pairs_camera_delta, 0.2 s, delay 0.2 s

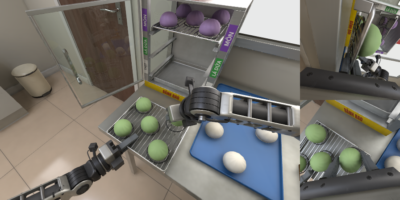R 101 60 507, -11 26 96, 97 -17 15, 61. L -56 141 500, 75 -49 44, 0 -67 -74, 5. Base. Head 3 47. Camera 490, 0 -68 -73

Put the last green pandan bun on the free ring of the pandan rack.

R: position x=+1 y=+16 z=+17 rotation rx=-0.5 ry=+0.0 rz=+0.0 grip=-1 | L: position x=+0 y=-1 z=-1 rotation rx=+0.6 ry=+0.4 rz=-0.4 grip=-5 | base forward=+0 left=+0 turn_left=+0.0 | head pan=-0.1 tilt=+0.0
